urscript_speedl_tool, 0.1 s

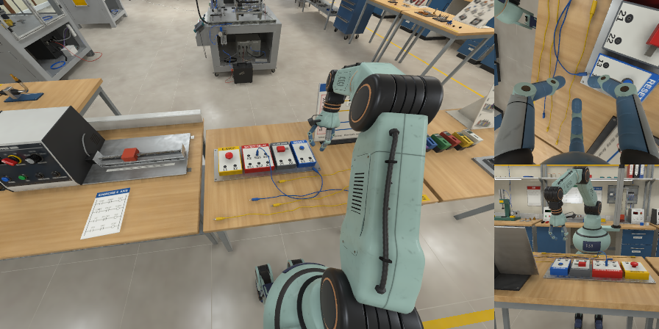R 321 537 492, -3 93 -36, 9 36 93, 41, tips 0 -29 147, 24 14 147, -24 15 147. Base. Camera 715, 0 81 58, 100 0 0

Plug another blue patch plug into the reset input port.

speedl(in_tool([-0.027, -0.008, 0.004, 0.20, 0.44, 1.00]), a=5)
rq_move(176)
set_thumb([0.000, 0.000, 0.000])
set_index([0.000, 0.000, 0.000])
set_middle([0.000, 0.000, 0.000])
set_base([0.000, 0.000, 0.00])
